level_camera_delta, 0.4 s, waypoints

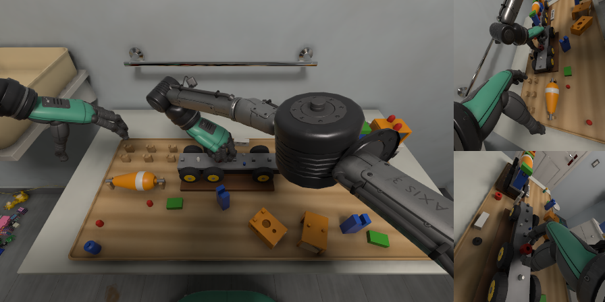R -25 453 365, 4 100 -1, 96 -4 -27, 32, tips 15 24 124, 23 70 125, 6 71 126, -10 40 66, -21 39 59. L -302 352 309, -1 100 0, -85 -1 -53, 96, tips 15 19 120, 21 -112 120, 4 -113 121, -12 -113 118, -29 -110 98. Base. Head 0 43. Camera 1292, 0 77 64, 100 0 0

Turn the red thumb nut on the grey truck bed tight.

R500498501497405502501t500499500i500499500m500500500r500499500l500500500 L500500500t500500500i500500500m500501500r500500501l500499500 B500500500 E500500
